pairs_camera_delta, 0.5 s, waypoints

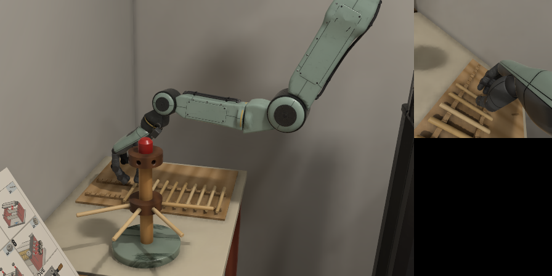R -226 118 1471, 4 94 35, -99 -2 17, 15, tips 19 39 148, 30 74 149, 8 74 150, -13 48 80. Camera 712, 3 -93 -36

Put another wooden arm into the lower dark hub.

position x=-1 y=+28 z=+11 rotation rx=+0.3 ry=+0.5 rz=+0.1 grip=+1 thumb thumb_x=+0 thumb_y=+0 thumb_z=+0 index index_x=+0 index_y=+0 index_z=+0 middle middle_x=+0 middle_y=+0 middle_z=-1 ring ring_x=+0 ring_y=+0 ring_z=+0
